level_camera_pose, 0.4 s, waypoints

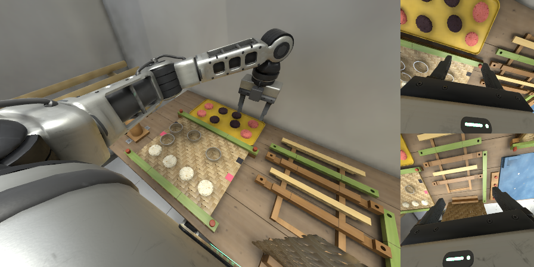R 404 126 78, 0 100 0, 85 0 -52, 110. L 182 311 375, 0 100 0, 85 0 -53, 70. Base. Head 31 49. Camera 1222, 0 75 66, 100 0 0
R601531269500600500585500448110 L545578344500600500585500447070 B500500500 E500500

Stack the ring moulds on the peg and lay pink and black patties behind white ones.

L516595321499600500575500434070
